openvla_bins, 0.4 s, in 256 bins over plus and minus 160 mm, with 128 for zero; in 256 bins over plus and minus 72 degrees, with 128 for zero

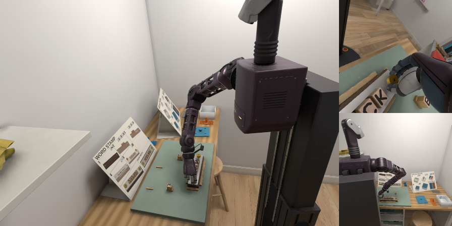R 123 346 1005, 11 88 46, 1 46 -89, 17, tips 12 24 104, 20 53 106, 4 54 105, -8 34 51, -17 33 47. Base. Camera 835, -11 -89 -45

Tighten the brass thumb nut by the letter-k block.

128 128 127 133 169 149 6 128 126 129 129 129 128 128 129 129 128 129 126 128 128 127 128 128 128
